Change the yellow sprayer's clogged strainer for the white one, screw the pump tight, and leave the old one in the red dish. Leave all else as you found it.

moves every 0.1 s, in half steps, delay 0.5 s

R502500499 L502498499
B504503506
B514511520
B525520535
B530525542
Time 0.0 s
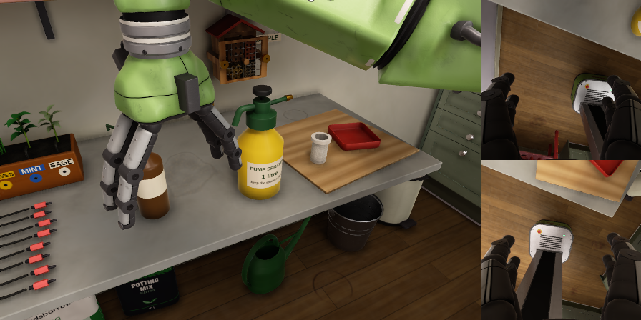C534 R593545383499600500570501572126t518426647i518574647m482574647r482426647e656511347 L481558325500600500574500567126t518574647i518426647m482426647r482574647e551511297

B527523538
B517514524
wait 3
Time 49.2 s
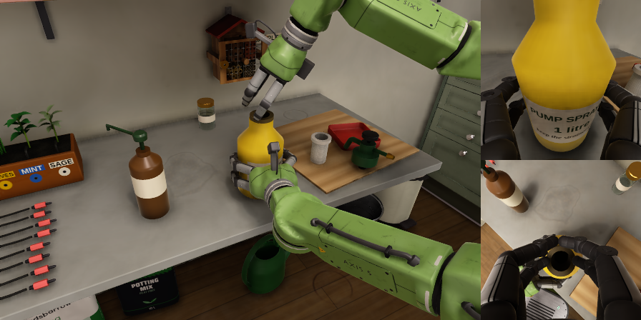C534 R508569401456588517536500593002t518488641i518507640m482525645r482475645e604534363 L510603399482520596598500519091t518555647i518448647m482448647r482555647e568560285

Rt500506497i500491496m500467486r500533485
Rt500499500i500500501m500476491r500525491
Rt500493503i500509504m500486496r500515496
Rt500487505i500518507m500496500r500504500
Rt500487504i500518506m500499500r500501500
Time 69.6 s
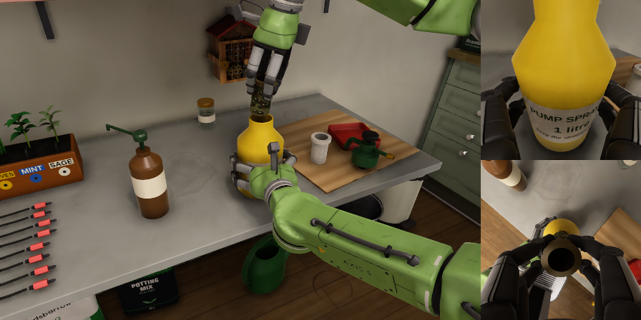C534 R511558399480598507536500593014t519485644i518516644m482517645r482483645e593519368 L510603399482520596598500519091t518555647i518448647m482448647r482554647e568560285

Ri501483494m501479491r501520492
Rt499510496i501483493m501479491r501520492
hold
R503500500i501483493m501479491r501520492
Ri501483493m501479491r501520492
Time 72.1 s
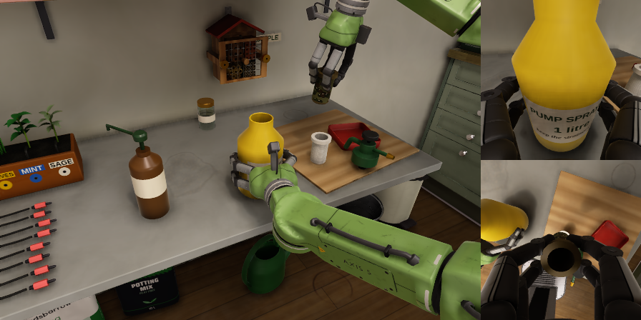C534 R553566428485598514568500573014t519485644i518515644m482517645r482482645e619529371 L510603399482520596598500519091t518555647i518448647m482448647r482554647e568560285

R561562542499516496500t499511495i502483492m502477489r502522490
R543580528496512493500t499514494i502479491m502474487r502525488
R521588514495506491500t499516493i502476489m502471485r502528486
R506584503493502493500t499517492i502475487m502469483r502530484
R499564499495500494500i502475487m502469483r502530484
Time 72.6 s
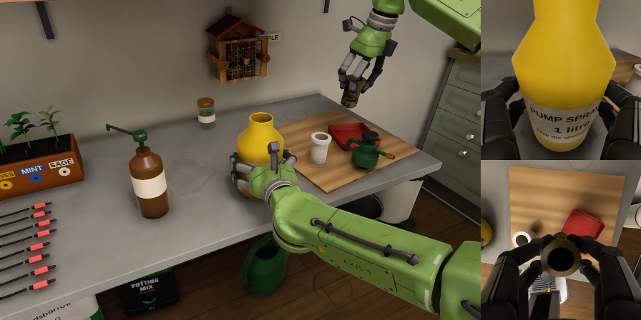C534 R574575442487598517581500559016t519484645i518516645m482518645r482482645e626534371 L510603399482520596598500519091t518555647i518448647m482448647r482554647e568560285

R499544499497500497500i502475488m502469484r502530485
R500532497t499516493i502475488m502469483r502530485
R500524497t499513495i502480491m502473486r502525488
R500512497t499509497i502485494m502479490r502520491
Ri502485494m502479490r502520491
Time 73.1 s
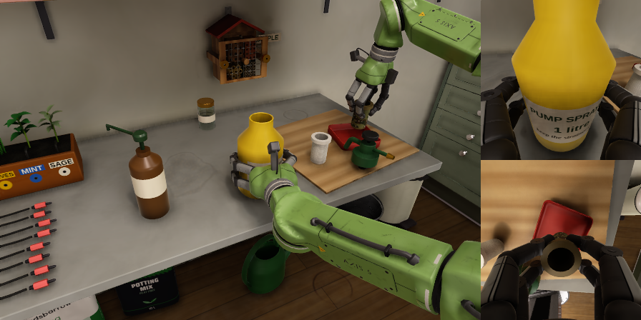C534 R584596449494599513586498551015t519485645i518515644m482517645r482482645e627539375 L510603399482520596598500519091t518555647i518448647m482448647r482554647e568560285

Ri502485494m502479490r502520491
Ri503485494m502479490r502520491
Rt499507497i502489496m502485493r502515494
Rt500502499i501497499m501495498r501505498
Rt500499500i500501500m500501500r500499500
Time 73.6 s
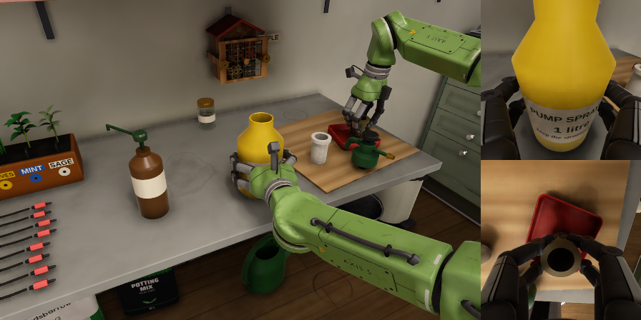C534 R583605449496599512586498551015t519484645i518516644m482517645r482482645e627541376 L510603399482520596598500519091t518555647i518448647m482448647r482554647e568560285

Rt500499500i500501500m500501500r500499500
Rt500498500i500501500m500501500r500499500
Rt500497500i500502500m500501500r500498500
Rt500492500i500507500m500506500r500494500
Rt499485501i500516501m500514501r500485501
Rt499485501i500518501m500516501r500485501
Ri500512501m500511501r500490501
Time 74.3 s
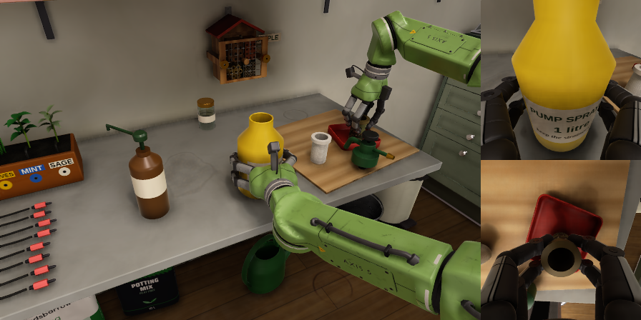C534 R583605449495599512586498551019t519483645i518518645m482520645r482480645e627541376 L510603399482520596598500519091t518555647i518448647m482448647r482554647e568560285

hold
Rm500501500
R500494500t500496501i500504501m500503500r500497500
R500482500t500494501i500505501m500505500r500495500
R500464497i500505500r500495500
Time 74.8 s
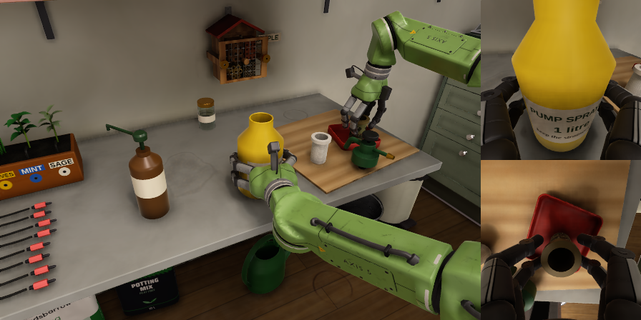C534 R583605449496599512586498551051t518467646i518533646m482534646r482466646e627541376 L510603399482520596598500519091t518555647i518448647m482448647r482554647e568560285

R500442497
R496430493501498501500
R474440475508492506500
R455462454514484512500
R443482444518480516500
R439494440518478519500
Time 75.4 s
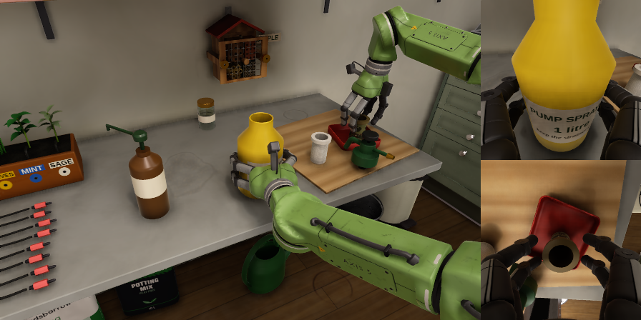C534 R583601449495599512586498551064t518459647i518540647m482540647r482460647e627540375 L510603399482520596598500519091t518555647i518448647m482448647r482554647e568560285

R437498438519478521500
R436500440519478521500
R439500440518478519500
R444500446518480519500
R459500459514484515500
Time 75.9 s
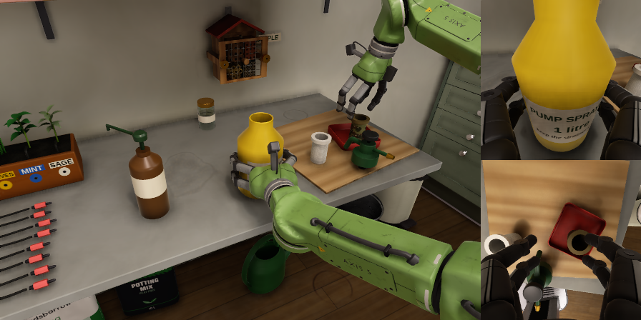C534 R575589441486597520580499560067t518459647i518541646m482541647r482459647e629540367 L510603399482520596598500519091t518555647i518448647m482448647r482554647e568560285

R473500474508490509500
R485500487
R497502494500498503500
hold
R503498500
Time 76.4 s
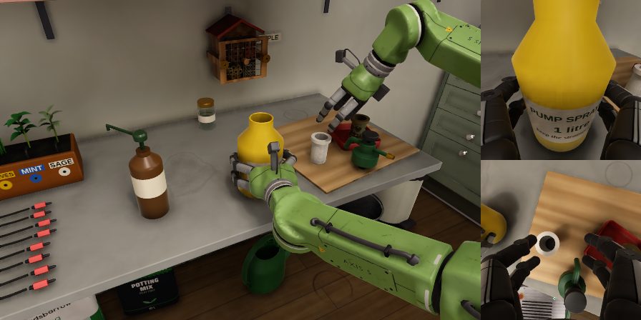C534 R557588425464588532566500575067t518459647i518541646m482541647r482459647e636546355 L510603399482520596598500519091t518555647i518448647m482448647r482554647e568560285

R501502501
R494514505
R488526511
R485530514501502501500
R488530514
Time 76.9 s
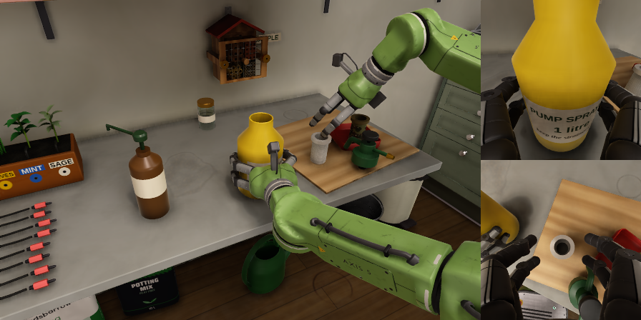C534 R553588422459585533563500578067t518459647i518541646m482541647r482459647e638547353 L510603399482520596598500519091t518555647i518448647m482448647r482554647e568560285

R490526510
R493520507
R494510503
hold
R501498499
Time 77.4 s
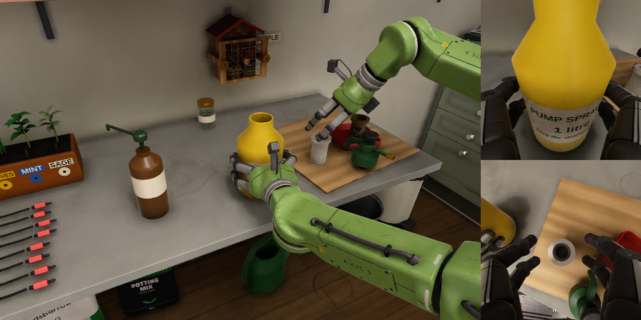C534 R551593424459585533563500578067t518459647i518541646m482541647r482459647e636548354 L510603399482520596598500519091t518555647i518448647m482448647r482554647e568560285

Rt500503500i500497500m500497500r500503500
Rt500509500i500491500m500491500r500509500
Rt500512500i500488500m500488500r500512500
Rt500512500i500488500m500488500r500512500
Rt500513500i500488500m500488500r500512500
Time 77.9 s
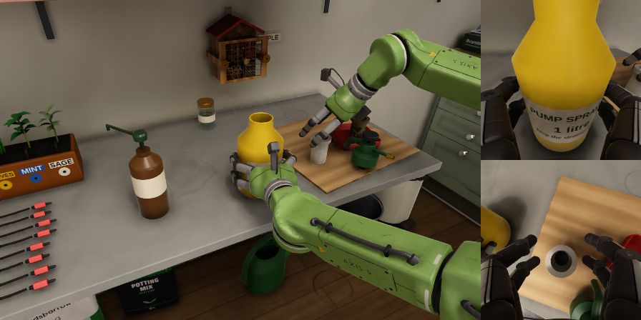C534 R549598426459585534563500577067t518459647i518541646m482541647r482459647e634549356 L510603399482520596598500519091t518555647i518448647m482448647r482554647e568560285

Rt500513500i500488500m500500499r500500499
Rt500513499i500488500m500501499r500499499
Rt500506499i500489500m500501499
Rt500505500i500495500
Rt501500500i500499500m500499500r500501500
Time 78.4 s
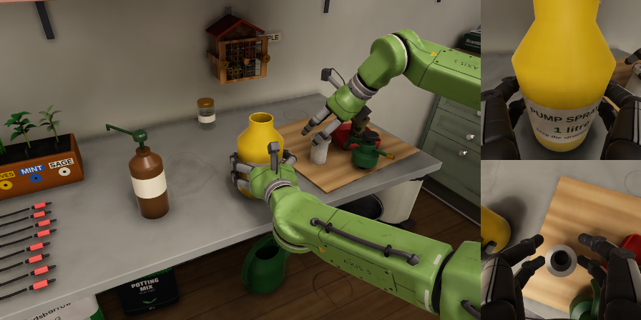C534 R549598426459585534563500577042t518472647i518529646m482531647r482469647e634549356 L510603399482520596598500519091t518555647i518448647m482448647r482554647e568560285

Rt500504499i500496498m500493499r500507499
Rt500508496i500489495m500486497r500514497
Rt500512495i500482492m500479495r500521495
Ri500486494
Rm500481495
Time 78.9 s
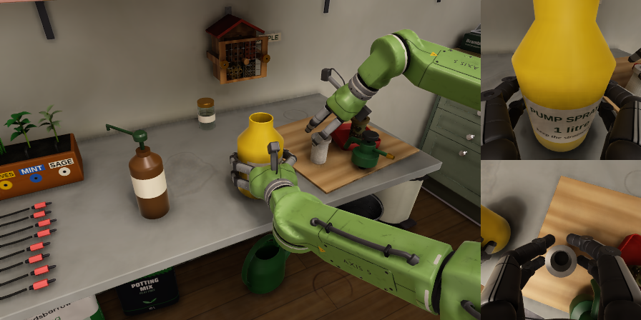C534 R549598426459585534563500577014t518485646i518515647m482532646r482468646e634549356 L510603399482520596598500519091t518555647i518448647m482448647r482554647e568560285

Rt500498501i500503501m500492498r500509498
Rt500495502i500508503m500497500r500503500
Rt500494502
Rt500499500i500501500m500493498r500508498
Rt500506497i500491496m500484496r500516496
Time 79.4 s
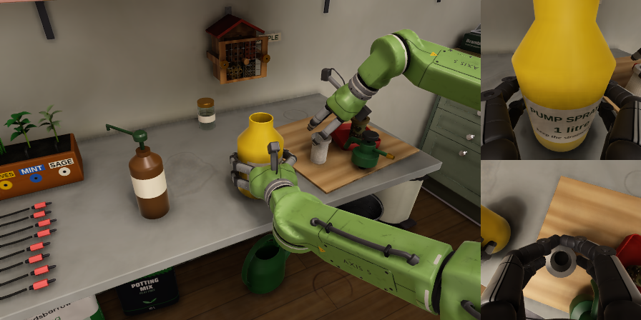C534 R549598426459585534563500577000t518493643i518505642m482529646r482470646e634549356 L510603399482520596598500519091t518555647i518448647m482448647r482554647e568560285

Rt500510495i500486493m500480494r500520494
Ri500489495
Rt500502500i500497500m500486497r500514497
Rt500494503i500508504m500498500r500503500
Ri500508503
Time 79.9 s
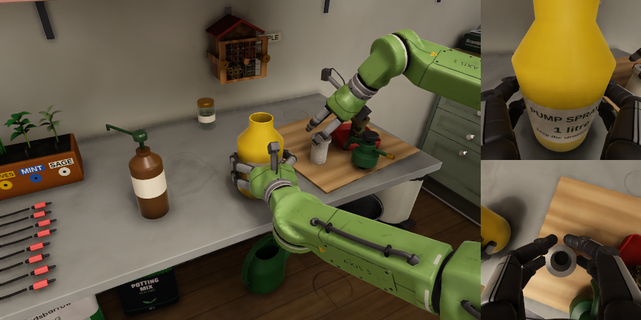C534 R549598426459585534563500577002t519491644i518509643m482529646r482470646e634549356 L510603399482520596598500519091t518555647i518448647m482448647r482554647e568560285

Rt500496501i500506502
Rt500504498i500495498m500488497r500512497
Rt500510496i500486494m500481495r500519495
Rt500509496i500486494m500480494r500520494
Ri500491496
Rt500498501i500502501m500492498r500508498
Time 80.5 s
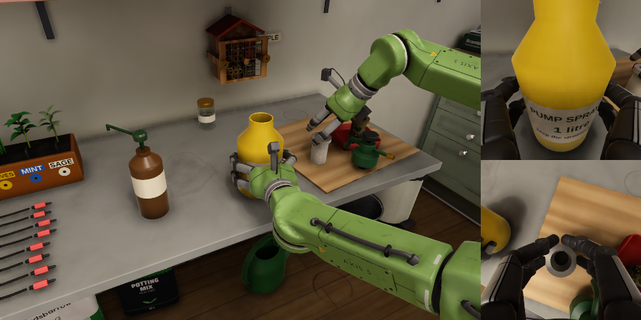C534 R549598426459585534563500577005t519489645i518510645m482530647r482470647e634549356 L510603399482520596598500519091t518555647i518448647m482448647r482554647e568560285

Rt500495502i500507502m500498499r500503499
Rt500495502i500508503m500497500
Rt500499500i500502500m500493498r500508498
Rt500506497i500492496m500485496r500515496
Rt500510496i500486494m500480495r500520495
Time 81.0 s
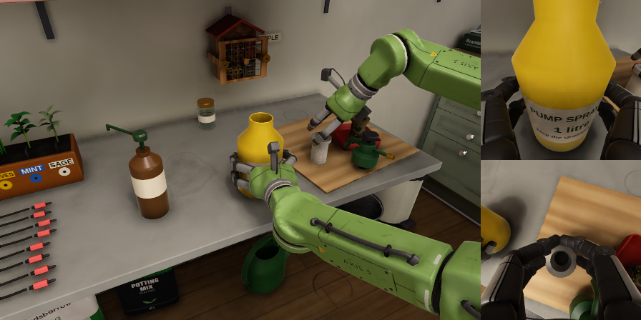C534 R549598426459585534563500577000t519493643i518505642m482529646r482471646e634549356 L510603399482520596598500519091t518555647i518448647m482448647r482554647e568560285

Ri500489495m500481495
Rt500501499i500497499m500487497r500514497
Rt500494502i500508503m500498500r500503500
Rt500494502
Rt500496502i500506503
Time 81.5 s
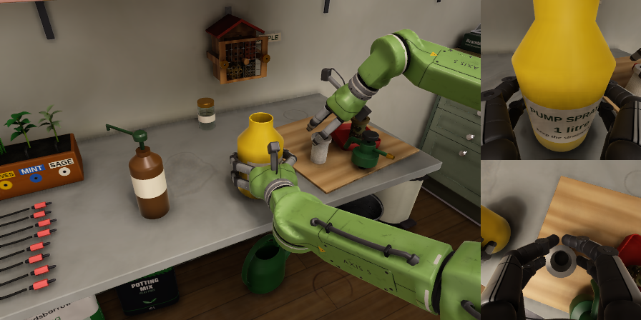C534 R549598426459585534563500577000t519492643i518507642m482529646r482470646e634549356 L510603399482520596598500519091t518555647i518448647m482448647r482554647e568560285

Rt500504498i500495498m500488497r500511497
Rt500510496i500486494m500481495r500519495
Rm500480495r500520495
Rm500481495r500519495
Rt500498501i500502501m500492498r500508498
Rt500494503i500507503m500498500r500503500
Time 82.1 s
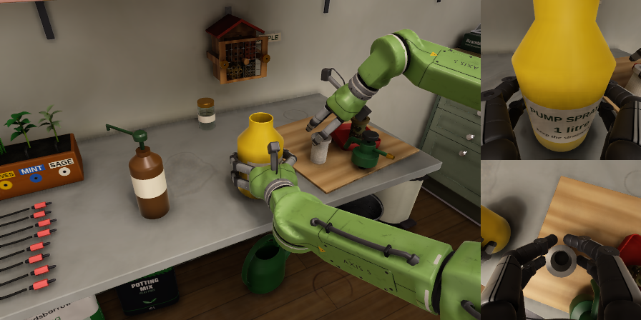C534 R549598426459585534563500577008t519488645i518512645m482530646r482470647e634549356 L510603399482520596598500519091t518555647i518448647m482448647r482554647e568560285

Rt500494502i500507503
Rt500499500i500501500m500493498r500507498
Rt500507497i500491496m500485496r500516496
Rt500510495i500486493m500480494r500520494
Rt500508497i500489495m500481495
Rt500502499i500497499m500487497r500514496
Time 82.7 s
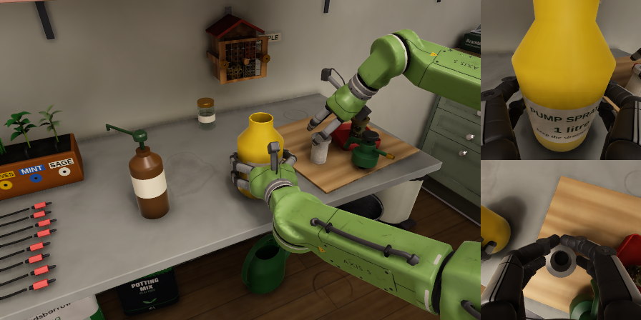C534 R549598426459585534563500577000t519491644i518508643m482529646r482470646e634549356 L510603399482520596598500519091t518555647i518448647m482448647r482554647e568560285

Rt500494502i500508503m500498500r500502499
Rt500494502
Rt500496501i500506502m500496499r500504499
Rt500504499i500495498m500488497r500512498
Rt500511496i500486494m500480495r500520495
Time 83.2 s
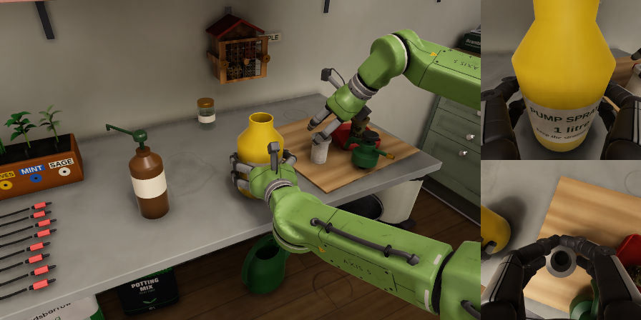C534 R549598426459585534563500577000t519493643i518505642m482529646r482471646e634549356 L510603399482520596598500519091t518555647i518448647m482448647r482554647e568560285

Rm500481495
Rt500506497
Rt500498501i500502501m500492499r500508499
Rt500494502i500508503m500498500r500503500
Rt500494502
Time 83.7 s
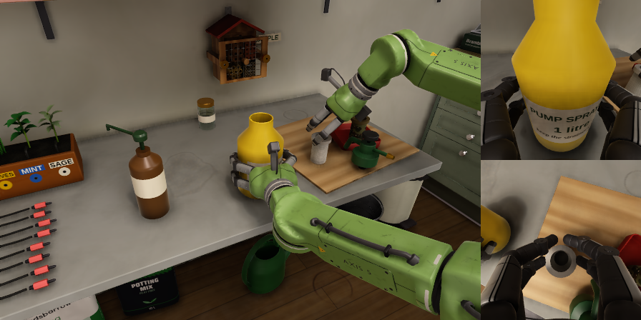C534 R549598426459585534563500577002t519491644i518509644m482529646r482470646e634549356 L510603399482520596598500519091t518555647i518448647m482448647r482554647e568560285

Rt500499500i500501500m500493498r500507498
Rt500507497i500491496m500485496r500515496
Rt500510495i500486493m500481494r500520494 Lt501467497i499554486m499555486r499440485
Rt500508497i500489496
Rt500501500i500497500m500487497r500514497
Rt500494503i500508504m500498500r500503500
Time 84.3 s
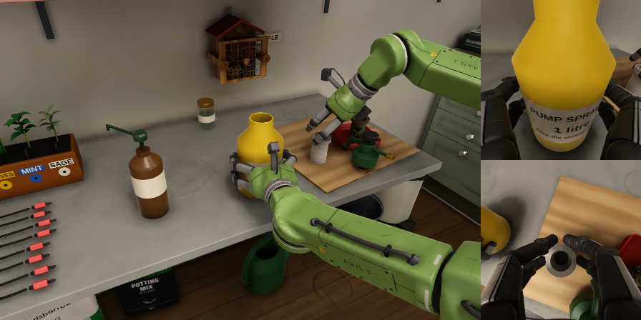C534 R549598426459585534563500577007t519488645i518512645m482530646r482470647e634549356 L510603399482520596598500519091t518555647i518448647m482448647r482554647e568560285

Rt500494502i500508503
Rt500496502i500506502
Rt500504498i500495497m500489497r500511497
Rt500510496i500486494m500481495r500519495
Rt500510495i500486493r500519494
Rt500506497i500492496r500519495
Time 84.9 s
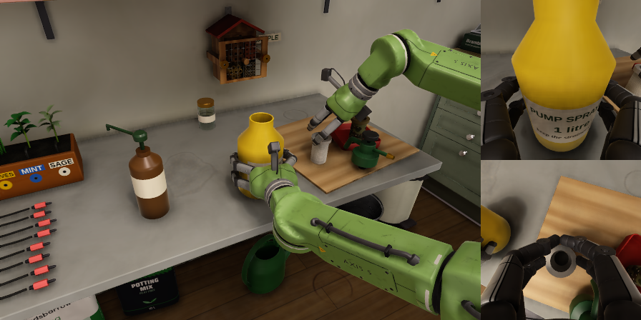C534 R549598426459585534563500577002t519490645i518508644m482529646r482470646e634549356 L511603399482520596598500519091t519555647i518448647m482448647r482554647e568560285

Rt500498500i500503501m500492498r500508498
Rt500494502i500508503m500498500r500502500
hold
Rt500499501i500501501m500493499r500507499
Rt500507497i500491496m500485496r500515496
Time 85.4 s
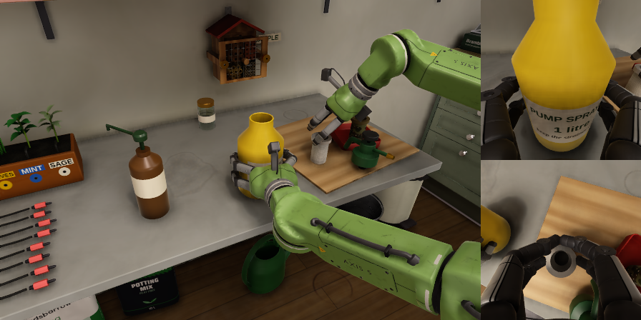C534 R549598426459585534563500577000t519493643i518505642m482528646r482471646e634549356 L511603399482520596598500519091t519555647i518448647m482448647r482554647e568560285

R501496499t500510496i500486494m500481495r500520495
R501482499i500489495
R500462500t500502500i500497499m500487497r500514497
R500438500t500494502i500508503m500498499r500502499
R500418497m500498500
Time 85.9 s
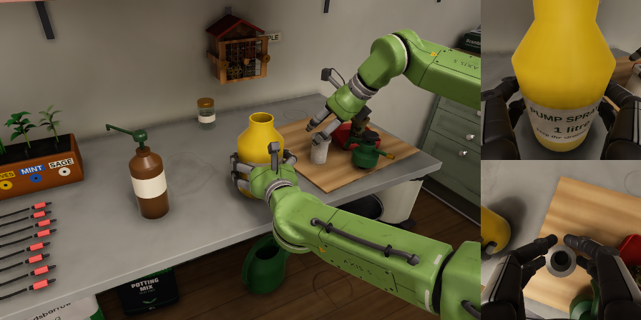C534 R549598426459585534563500577006t519489645i518511644m482529646r482470646e634549356 L511603399482520596598500519091t519555647i518448647m482448647r482554647e568560285

R500406497i500506502r500503499
R496398496500498500500t500504499i500495498m500489498r500511498
R485400490500494500500t500510496i500486494m500481495r500519495e477462516 Le500502500
R468408480499490499500m500480494r500519495
R452422468499484499500
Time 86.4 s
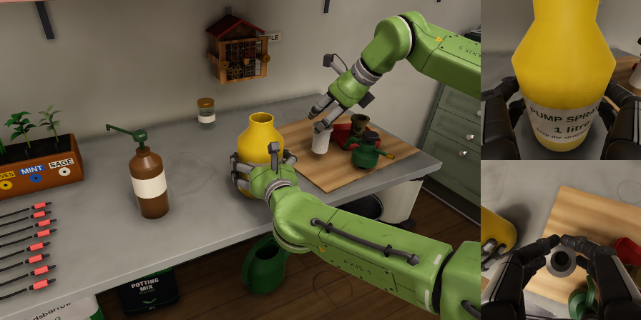C534 R549588426458584534563500577002t519491644i518508644m482529646r482470646e634547356 L511603399482520596598500519091t519555647i518448647m482448647r482554647e568560285

R436434461500480500500t500498501i500502501m500492498r500508499
R428446455500478500500t500495502i500507503m500498500r500502500
R423456452500478500500t500494502i500508503
R418468450500480500500t500499500i500502500m500493498r500507498
R417480449500484500500t500506497i500491496m500485496r500515496
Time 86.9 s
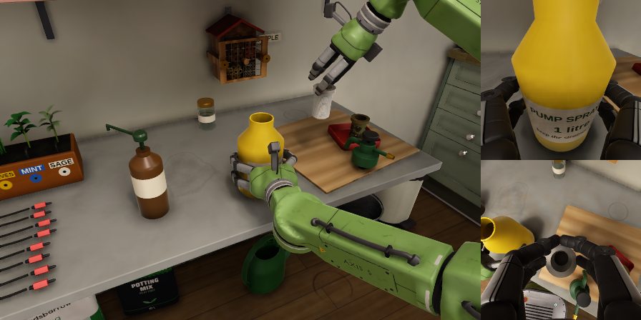C534 R544562423457585531559500581000t519493643i518505642m482529646r482471646e629539360 L511603399482520596598500519091t519555647i518448647m482448647r482554647e568560285

R421494450501488501500t500510496i500486494m500481495r500519495
R429502456500490503500i500489495m500481495r500519495
R447504467t500502500i500497499m500487497r500513497
R468502478499496501500t500494502i500508503m500498500r500502500
R488502490
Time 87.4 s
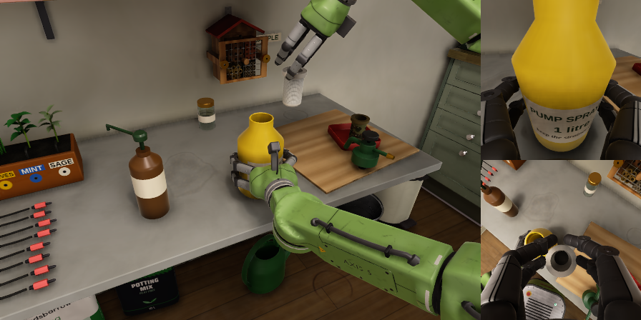C534 R523550410452585523542500591006t519489645i518511644m482529646r482470646e615532364 L510603399482520596598500519091t519555647i518448647m482448647r482554647e568560285

Rt500496501i500506502
Rt500504498i500495498m500489497r500512497
Rt500510496i500486494m500481494r500519494
Rr500520494
Rr500519495
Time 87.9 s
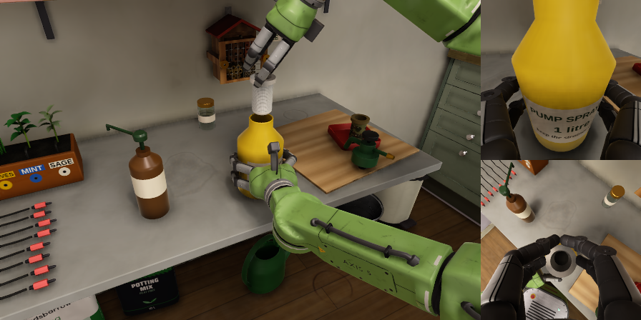C534 R508550401451585519536500593002t519491644i518508644m482529646r482470646e605528363 L510603399482520596598500519091t519555647i518448647m482448647r482554647e568560285

Rt500499500i500501500m500490498r500510498
Rt500495503i500507503m500498500r500502500
R501504499501500499500t500494502i500508503
R500510497t500499500i500501500m500493498r500508498
R500516497501500499500t500507497i500491496m500484496r500516496
R501518499501500499500t500510496i500486494m500481495r500520495
R501518499i500490496r500519495
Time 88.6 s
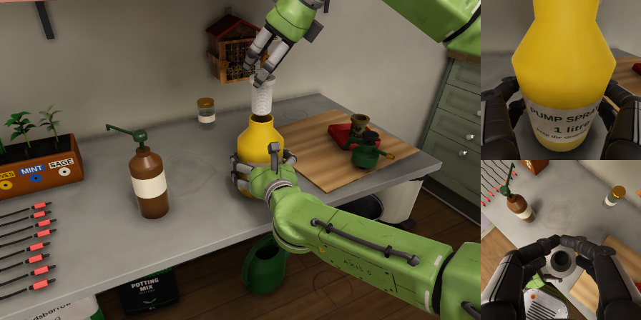C534 R508551401450585519536500593000t519493643i518506642m482528646r482471646e605529363 L510603399482520596598500519091t519555647i518448647m482448647r482554647e568560285

R501518499t500501500i500498499m500488497r500512497
R501518499t500494502i500508503m500498500r500502500
R501516499
R501510499t500496501i500506502m500497499r500504499
R501504501t500504498i500494498m500488497r500512497
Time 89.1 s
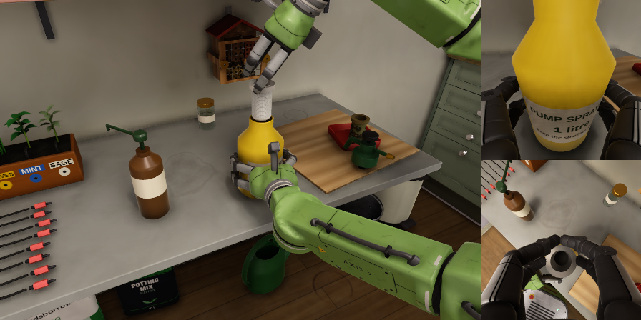C534 R508554401452585520536499593000t519493643i518506642m482528646r482471646e605530363 L510603399482520596598500519091t519555647i518448647m482448647r482554647e568560285

Rt500510495i500486493m500480494r500520494
Rt500509496i500486494m500481495
R501498499i500492496
Rt500500501i500500501m500489498r500511498
Rt500494503i500508503m500498500r500502500
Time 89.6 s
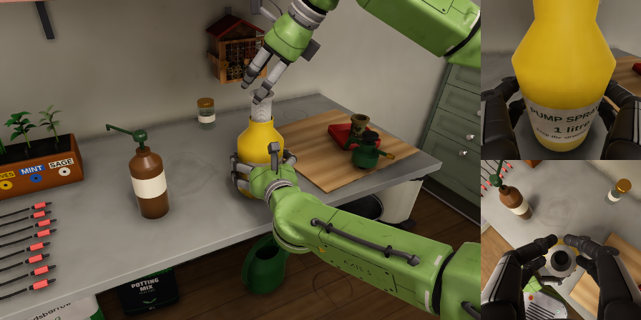C534 R508559401452585520536499593008t519488645i518512645m482530646r482470647e606532362 L510603399482520596598500519091t519555647i518448647m482448647r482554647e568560285

hold
Rt500498501i500503501m500495499r500505499
Rt500506497i500493497m500487496r500514496
Rt500510495i500486494m500481494r500520494
hold
R501502499t500504499i500494498m500484496r500517496
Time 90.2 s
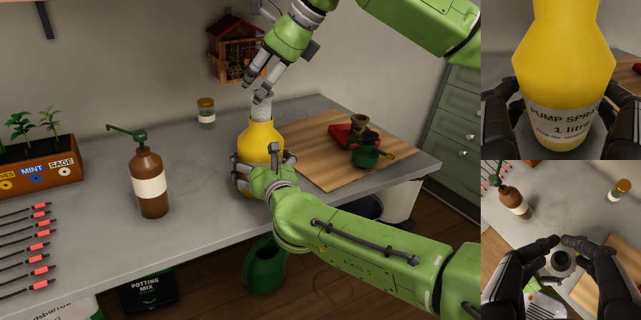C534 R508559401452585520536499593003t519490645i518509644m482529646r482470646e606532362 L510603399482520596598500519091t519555647i518448647m482448647r482554647e568560285

R501514499t500496502i500505502m500495499r500506499
R501526499t500494503i500508503m500498500r500502500
R501532499t500495502
R501534499t500501499i500499499m500491498r500509498
R503530500t500508496i500489495m500483495r500517495
